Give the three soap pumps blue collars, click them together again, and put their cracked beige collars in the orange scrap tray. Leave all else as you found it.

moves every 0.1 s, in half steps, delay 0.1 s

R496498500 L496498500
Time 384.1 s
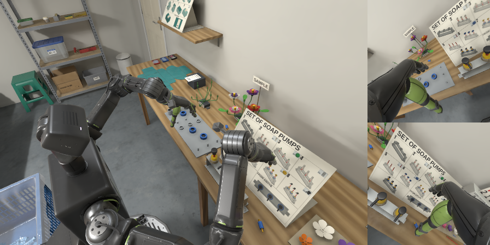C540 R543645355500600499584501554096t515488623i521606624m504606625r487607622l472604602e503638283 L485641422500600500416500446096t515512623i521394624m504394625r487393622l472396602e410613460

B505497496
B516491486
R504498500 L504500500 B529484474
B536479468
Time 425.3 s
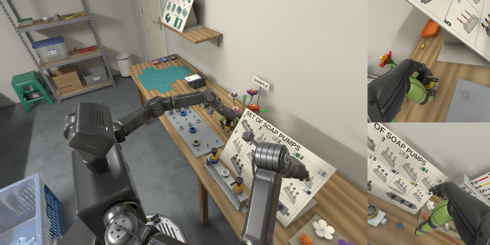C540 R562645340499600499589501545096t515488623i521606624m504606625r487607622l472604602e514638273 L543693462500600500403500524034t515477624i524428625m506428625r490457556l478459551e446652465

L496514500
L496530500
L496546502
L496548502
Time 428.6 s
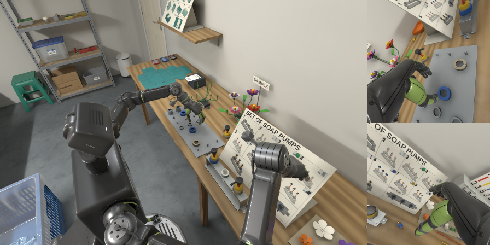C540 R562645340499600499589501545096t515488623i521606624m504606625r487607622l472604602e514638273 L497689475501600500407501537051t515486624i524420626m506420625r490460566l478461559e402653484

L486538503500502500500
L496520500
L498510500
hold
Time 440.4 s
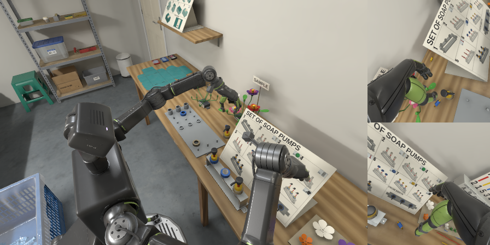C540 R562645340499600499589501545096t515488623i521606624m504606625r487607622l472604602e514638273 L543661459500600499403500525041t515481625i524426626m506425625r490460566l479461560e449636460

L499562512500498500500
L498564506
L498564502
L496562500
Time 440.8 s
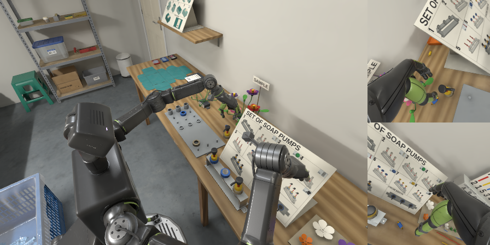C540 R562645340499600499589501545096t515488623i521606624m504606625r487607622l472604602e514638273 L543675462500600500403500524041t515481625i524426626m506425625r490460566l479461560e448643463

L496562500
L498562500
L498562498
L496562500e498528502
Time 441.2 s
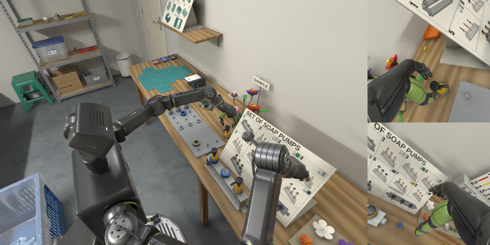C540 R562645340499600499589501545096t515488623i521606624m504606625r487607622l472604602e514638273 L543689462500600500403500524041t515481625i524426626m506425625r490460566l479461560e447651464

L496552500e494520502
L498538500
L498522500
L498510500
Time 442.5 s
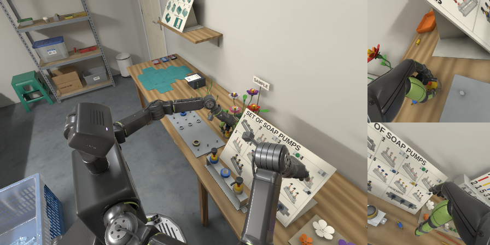C540 R562645340499600499589501545096t515488623i521606624m504606625r487607622l472604602e514638273 L543703462500600500403500524024t515472625i524433626m506433625r490460566l478461559e445657465

Lt503470488i498509496m500507495r500500497l501500497
L498496500r500500497l501499497
L498480500t503474491i498515496m499511496r500500497
L498458500t503477491i498517495m499513495r500500497l501499497
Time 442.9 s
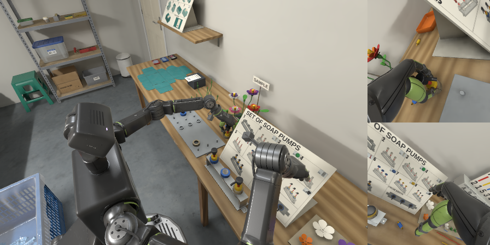C540 R562645340499600499589501545096t515488623i521606624m504606625r487607622l472604602e514638273 L543703462500600500403500524021t515468623i524431625m506432624r490460564l479461557e445657465

L496428500r500500497
L496404500t504476491r500500497
L498390500m500512496r500500497l500500498
L498388496
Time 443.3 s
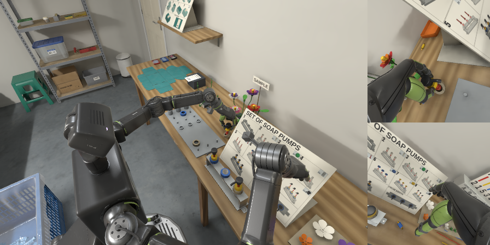C540 R562645340499600499589501545096t515488623i521606624m504606625r487607622l472604602e514638273 L543690462500600500403500524021t515469623i524432625m506433624r490460560l479460554e446651465

L495390488500502500500e511440485
L492396471500504500500r500499498l500499498e507440484
L488412447500506500500
L483434423500510500500
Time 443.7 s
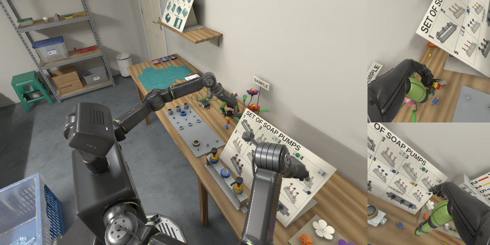C540 R562645340499600499589501545096t515488623i521606624m504606625r487607622l472604602e514638273 L542666459500600500403500525021t516469623i524432625m506434625r490460558l479460552e448639462

L478462406500512500500r499499499l500499499
L477486396500514500500
L477500394500514500500t504472488i497518494m500513494r499498499
L477504394498514500500t504469486i497520493m500515493
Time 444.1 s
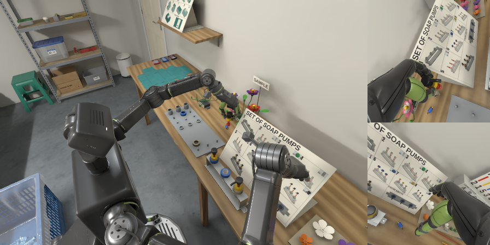C540 R562645340499600499589501545096t515488623i521606624m504606625r487607622l472604602e514638273 L539657440500600500406500533021t516469623i524432625m506434625r490459556l478458551e447635462

L477506394498514500500t505465483i497522492m499517492e509498491
L475508392498514502500t505465484
L475508392500514502500t504468486i497520493m499515493
L477508394500514500500t503476491i497516495m500511496
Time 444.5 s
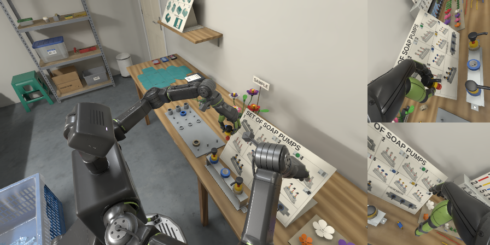C540 R562645340499600499589501545096t515488623i521606624m504606625r487607622l472604602e514638273 L534659416500600500409500542020t516469623i525432625m505434624r490457556l478458551e449635460

L477506396498514500500
L477510398498514500500
L480524414500512500500e522502473
L482536435500508500500
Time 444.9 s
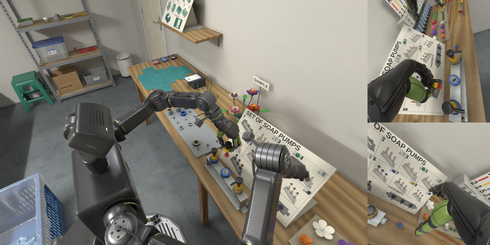C540 R562645340499600499589501545096t515488623i521606624m504606625r487607622l472604602e514638273 L530661394500600500414500552021t516469623i524432625m505434625r490457556l478458551e455635454

L490536463498504500500t504473490i497517495
L495534486t504475491i497516495m500510496
L496522498500502500500
L496510500
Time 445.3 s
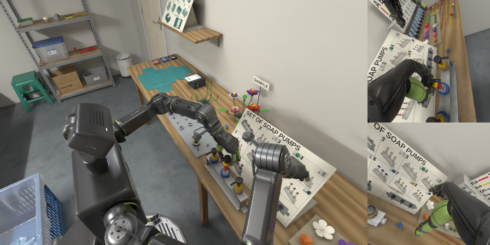C540 R562645340499600499589501545096t515488623i521606624m504606625r487607622l472604602e514638273 L528669384500600500416500555021t516469624i523432625m505434625r490457556l478458551e457638452

hold
hold
L498498502
Lt502475490
hold
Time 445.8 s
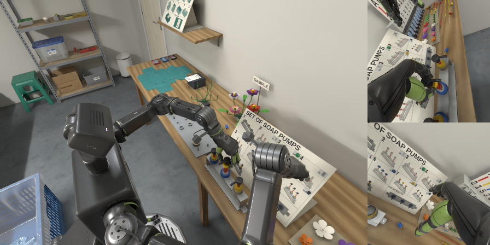C540 R562645340499600499589501545096t515488623i521606624m504606625r487607622l472604602e514638273 L528671384500600500417500556021t517469624i523432625m505434625r490457556l478458551e457639452

hold
L496494504
L496494506
L494496504
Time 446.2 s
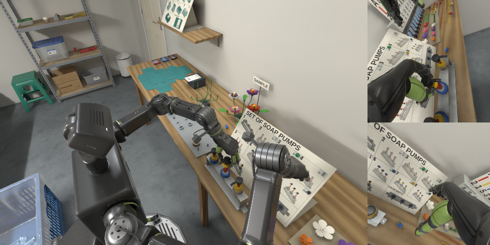C540 R562645340499600499589501545096t515488623i521606624m504606625r487607622l472604602e514638273 L528671384500600500417500556021t516469624i523432625m505434625r490457556l478458551e457639452

L494500502
L498508500
L502514500t501476491m501510496
L502520502500500498500
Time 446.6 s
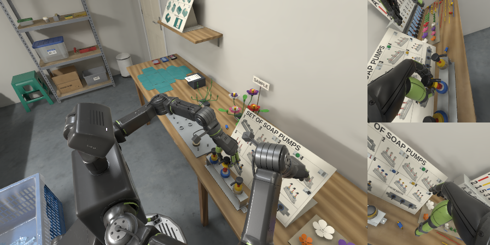C540 R562645340499600499589501545096t515488623i521606624m504606625r487607622l472604602e514638273 L527672384500600500417500555021t516469624i523432625m505434625r490457556l478458551e457639452

L498522502498500496500
L494524502498500496500
L492522499500500496500
L492514499
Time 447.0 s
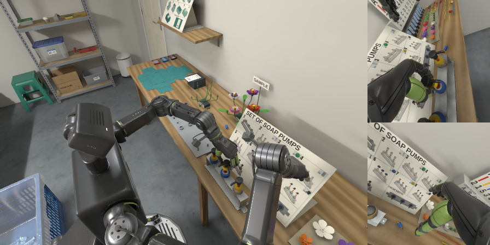C540 R562645340499600499589501545096t515488623i521606624m504606625r487607622l472604602e514638273 L528677385502600500417502555021t515469624i523432625m506434625r490457556l478458551e456642453

L494506500
hold
L498500502
hold
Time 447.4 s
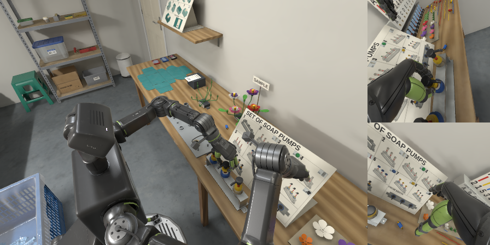C540 R562645340499600499589501545096t515488623i521606624m504606625r487607622l472604602e514638273 L527679384502600500417502555021t515469624i523432625m506434625r490457556l478458551e456643454

hold
L496504500
L494510500
L496514500
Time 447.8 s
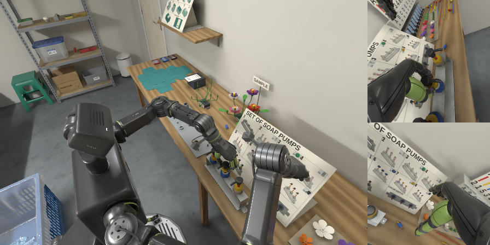C540 R562645340499600499589501545096t515488623i521606624m504606625r487607622l472604602e514638273 L527680384502600500417502555021t515469624i523432625m506434625r490457556l478458551e456644454

L500512500
L500514500
L498516502e500502500
L498516502
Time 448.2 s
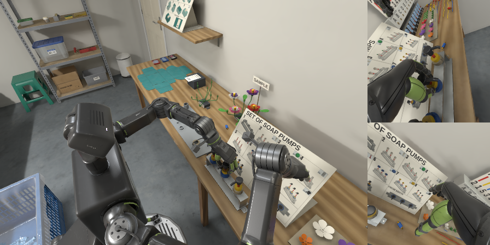C540 R562645340499600499589501545096t515488623i521606624m504606625r487607622l472604602e514638273 L527684384502600500417502555021t515469624i523432625m506434625r490457556l478458551e456646454

L496516502t504474490i498517495m499511496
L496518502500500500500t504470487i498519494m499513495
L498518502t505467485i498521493m499515494
L498518502t506465483i498522492m500516493
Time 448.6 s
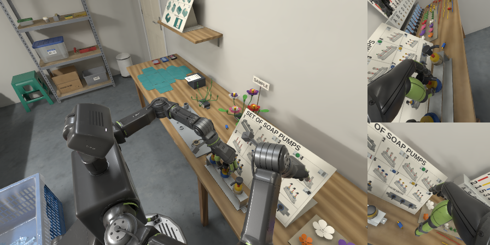C540 R562645340499600499589501545096t515488623i521606624m504606625r487607622l472604602e514638273 L527684384504600499417504556020t515469624i524433625m505434624r490457556l478458551e456646455

hold
Lm500515494
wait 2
L496508502
L496502502
L496496500
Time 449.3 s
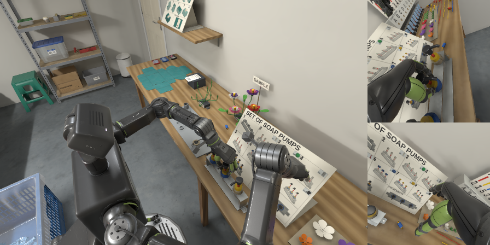C540 R562645340499600499589501545096t515488623i521606624m504606625r487607622l472604602e514639273 L527684384504600499417503555020t515469623i525433625m506434624r490457556l478458551e456646455

L496492500
L496490500
L496490500
L496490500
hold
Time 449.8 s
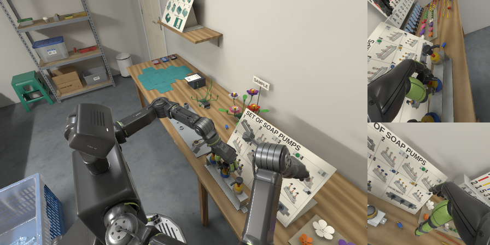C540 R562645340499600499589501545096t515488623i521606624m504606625r487607622l472604602e514638273 L527684384503600500417502555020t515469623i525433625m506434625r490457556l478458551e456646455

hold
L496494500
L496496500t504473489i496517494m500512495
Lt501490498i498506499m500504499
Lt500501500i500499500m500499500
Lt500503500i501497500m500497500
Lt500504500i501495500m500495500
Lt500511500i500491500m500490500r500500503l500502504
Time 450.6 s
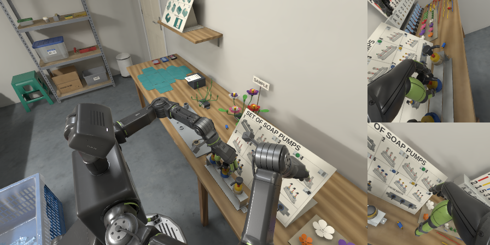C540 R562645340499600499589501545096t515488623i521606624m504606625r487607622l472604602e514638273 L527684384503600500417503555025t515471624i525431626m506432625r490457556l478458551e456646455

L498500502i499495500r500501504l500501503
Lt500507500i498498500m501497500r500502507l501502506
Lr500501504l501501503
Li499501500r500499504l500500502
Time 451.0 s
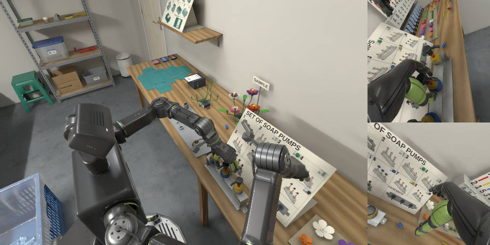C540 R562645340499600499589501545096t515488623i521606624m504606625r487607622l472604602e514638273 L527684384503600500417503556042t515481624i524424626m506424625r490459561l478460555e456646455

L498496502i500501500r500500502l500500502
L498480502r500500502
L498458500
L498428496r500500501l500500502
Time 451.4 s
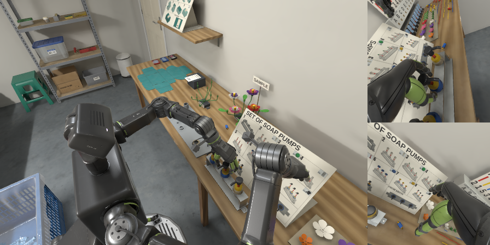C540 R562645340499600499589501545096t515488623i521606624m504606625r487607622l472604602e514638273 L527682384503600500417503555041t515482624i524425626m507425625r490459564l478461558e456645455

L503410488t500505500i500495500m500495500r500501501
L517418463500500502500l501500501
L530444438r500501501e539456430
L537480424500500504500
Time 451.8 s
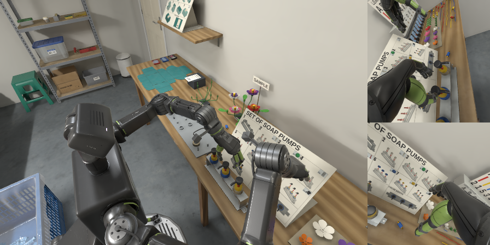C540 R562645340499600499589501545096t515488623i521606624m504606625r487607622l472604602e514638273 L530665379502600499417502556049t515485624i524421626m507421625r490460565l479461559e459637449

L537510424
L526536444
L514548469500500500500e514512473
L505556488
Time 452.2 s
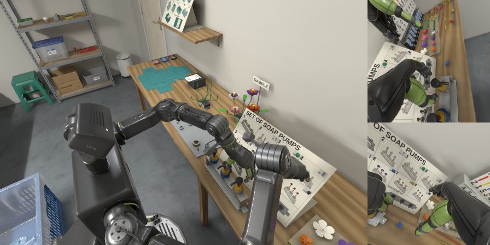C540 R562645340499600499589501545096t515488623i521606624m504606625r487607622l472604602e514638273 L537667365500600500417500556051t515486624i524420626m507420625r490460566l479461559e466635434

L500558498
L498560500
L498558500
L498548502
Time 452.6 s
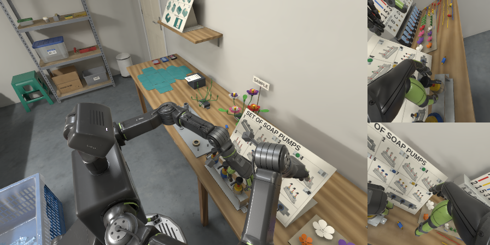C540 R562645340499600499589501545096t515488623i521606624m504606625r487607622l472604602e514638273 L538682364500600500417500556051t515486624i524420626m507420625r490460566l479461559e467640434

L496536502
L496520502
L496510502
L498502502
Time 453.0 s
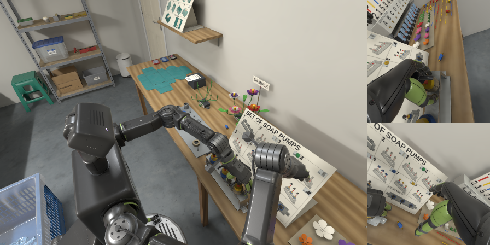C540 R562645340499600499589501545096t515488623i521606624m504606625r487607622l472604602e514638273 L538689364500600500417500556051t515486624i524420626m507420625r490460566l479461559e468645435

hold
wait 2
L498498500t500496500i500502500m500501500
L500498500t501486499i499507499m500506499r500499498l500500498
Lt500489500i500511500m500510500r500499500l500501500
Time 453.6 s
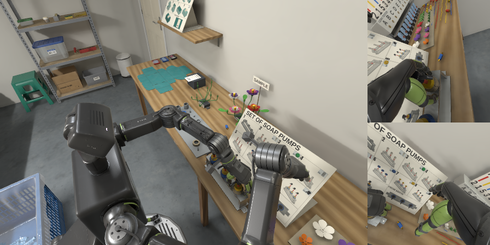C540 R562645340499600499589501545096t515488623i521606624m504606625r487607622l472604602e514638273 L538689364500600500417500556050t515486624i524421626m507420625r490460566l479461559e468645435

Lt500490500i500512500m500511500r500500501l500500501
Lt500504501i500502501m500511501
L498498500t501494499i499504499m500502499
Lt502476494i498510497m499507497r500500497l500500498
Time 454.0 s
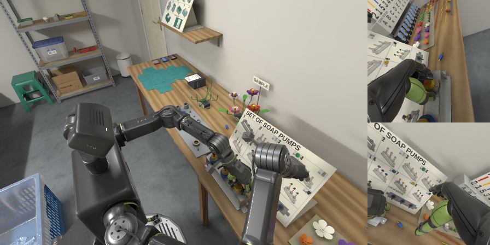C540 R562645340499600499589501545096t515488623i521606624m504606625r487607622l472604602e514638273 L538689364500600500417500556036t515480625i524428626m507430626r490460566l479461560e468645434

Lt503467490i499513496m499508495l501500497
Lt503470491m499510496
Lt503470491i498516496m500513496r500500497l501499497
Lt503471491r500500497
